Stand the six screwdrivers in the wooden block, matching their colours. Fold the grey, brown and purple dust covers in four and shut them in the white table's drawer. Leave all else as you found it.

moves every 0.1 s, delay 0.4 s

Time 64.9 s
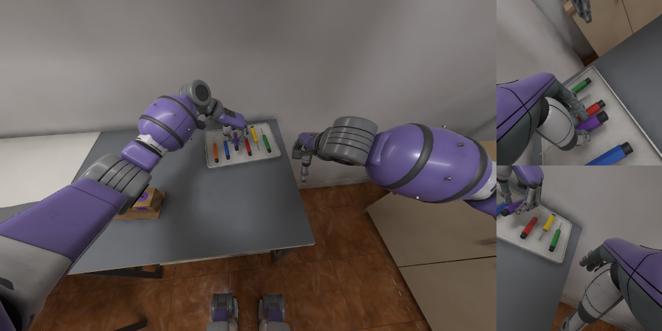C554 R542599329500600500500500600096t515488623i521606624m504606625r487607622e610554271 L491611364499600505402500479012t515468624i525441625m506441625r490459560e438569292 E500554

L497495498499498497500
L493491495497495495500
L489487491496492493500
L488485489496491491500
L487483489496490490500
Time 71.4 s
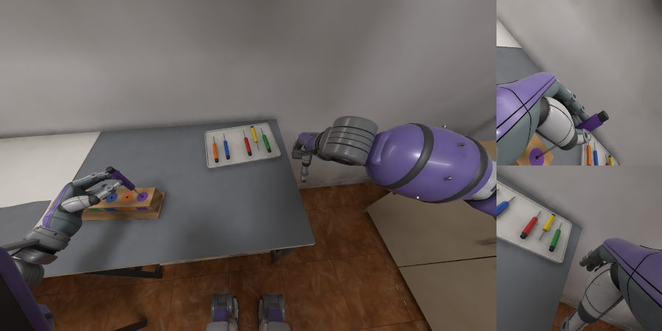C554 R542599329500600500500500600096t515488623i521606624m504606625r487607622e610554271 L421585304578509562563495422011t515468625i524441626m506441625r490459560e432589189 E500554

hold
L500501499499500499500
hold
L500501499499500499500
L499503500
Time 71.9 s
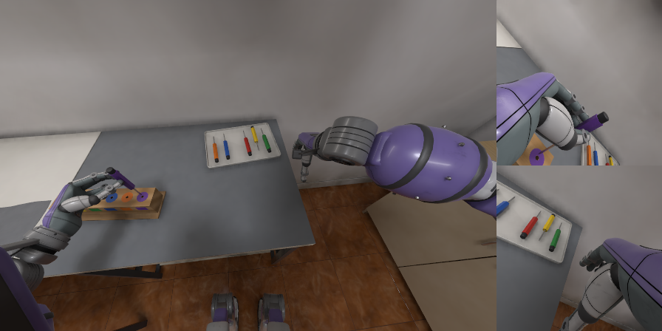C554 R542599328500600500500500600096t515488623i521606624m504606625r487607622e610554271 L421585304578509562563495422011t514468624i524442626m506441625r490459560e432589189 E500554

L500505500
L500505500
L500505500
L500506500
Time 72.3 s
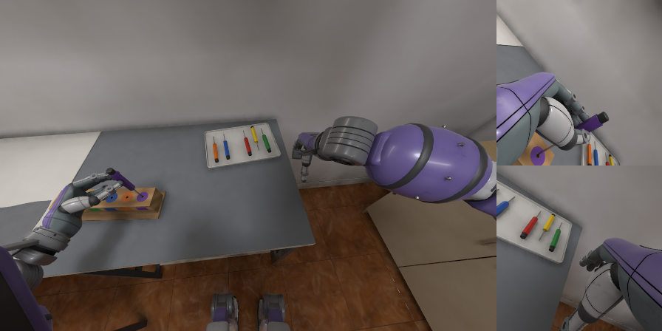C554 R542599329500600500500500600096t515488623i521606624m504606625r487607622e610554271 L421586304578508562563493422011t514468624i524442626m506441625r490459560e432589189 E500554

L500506500e497498499
L500506500e494496497
L500506500t502493498i499506498e495497498
L500506500e499499500
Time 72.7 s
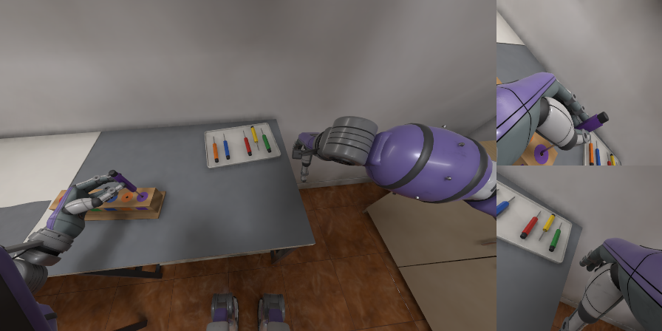C554 R542599328500600500500500600096t515488623i521606624m504606625r487607622e610554271 L421589304578508562563493422011t514468624i524442626m506441625r490459560e433590189 E500554

L500505500e501501501
L500505500e502502501
L500506500e502502501
hold
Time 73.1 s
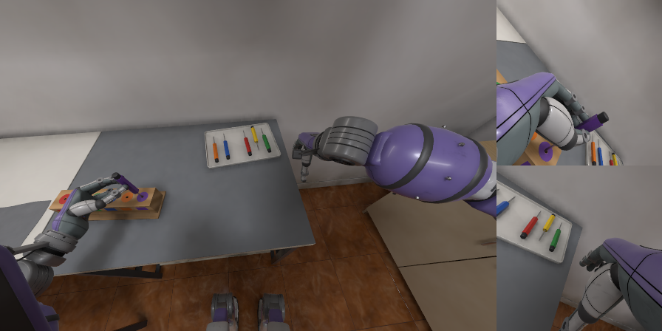C554 R542599329500600500500500600096t515488623i521606624m504606625r487607622e610554271 L421591304578508562563493422011t515468624i524442626m506441625r490459560e432588188 E500554

hold
hold
L500501500
L500503500
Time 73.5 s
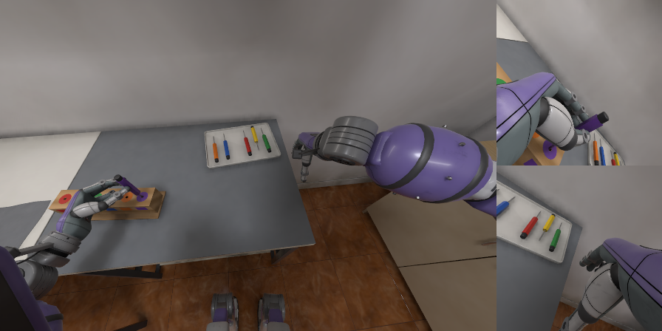C554 R542599328500600500500500600096t515488623i521606624m504606625r487607622e610554271 L421593304578508562563493422011t515468624i524442626m506441625r490459560e433589189 E500554

L500504500
L500504500
L500504500
L500504500
L500504500
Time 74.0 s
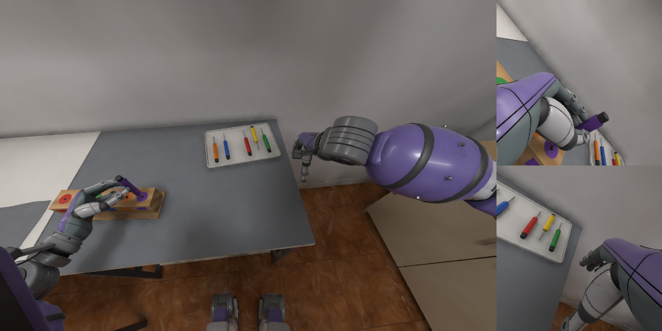C554 R542599328500600500500500600096t515488623i521606624m504606625r487607622e610554271 L421594304578508562563493422011t515468624i524442626m506441625r490459560e433589189 E500554

L500504500e498498499
L500504500e495496498
L500504499e494496498
L500504499e496498498
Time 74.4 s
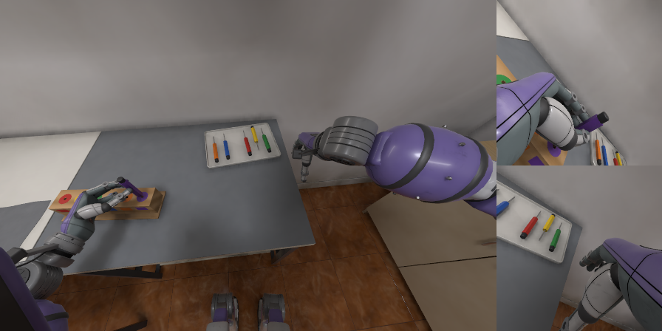C554 R542599328500600500500500600096t515488623i521606624m504606625r487607622e610554271 L421596304578508562563493422011t515468624i524442626m506441625r490459560e434590190 E500554

L500504500
hold
hold
hold
